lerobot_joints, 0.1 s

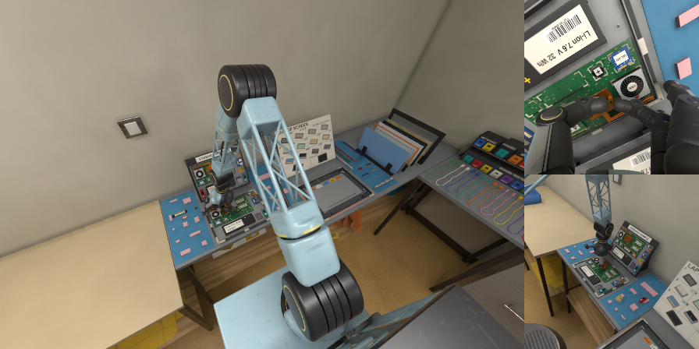R joints 3 49 11 115 -10 14 -47, 648 91 24, 5 10 -99, 49 86 12, 6, tips 0 -17 159, 30 95 176, 0 12 161, -30 94 176. Torso joints 564. Base. Camera 12 168 936, 62 -30 -72, -44 -90 0
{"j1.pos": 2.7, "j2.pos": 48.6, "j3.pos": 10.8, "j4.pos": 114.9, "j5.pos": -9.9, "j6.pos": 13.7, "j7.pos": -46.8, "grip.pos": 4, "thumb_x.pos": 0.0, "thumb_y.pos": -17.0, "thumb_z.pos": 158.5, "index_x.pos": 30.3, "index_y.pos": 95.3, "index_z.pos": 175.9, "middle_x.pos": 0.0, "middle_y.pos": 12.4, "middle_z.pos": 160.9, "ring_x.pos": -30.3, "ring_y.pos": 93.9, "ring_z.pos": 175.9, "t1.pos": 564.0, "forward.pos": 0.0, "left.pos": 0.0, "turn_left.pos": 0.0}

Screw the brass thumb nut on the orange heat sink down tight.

{"j1.pos": 3.1, "j2.pos": 48.7, "j3.pos": 11.2, "j4.pos": 114.8, "j5.pos": -10.6, "j6.pos": 13.9, "j7.pos": -47.7, "grip.pos": 0, "thumb_x.pos": 0.0, "thumb_y.pos": -16.0, "thumb_z.pos": 158.5, "index_x.pos": 30.3, "index_y.pos": 95.4, "index_z.pos": 175.8, "middle_x.pos": 0.0, "middle_y.pos": 11.4, "middle_z.pos": 160.9, "ring_x.pos": -30.3, "ring_y.pos": 94.0, "ring_z.pos": 175.8, "t1.pos": 564.0, "forward.pos": 0.0, "left.pos": 0.0, "turn_left.pos": 0.0}
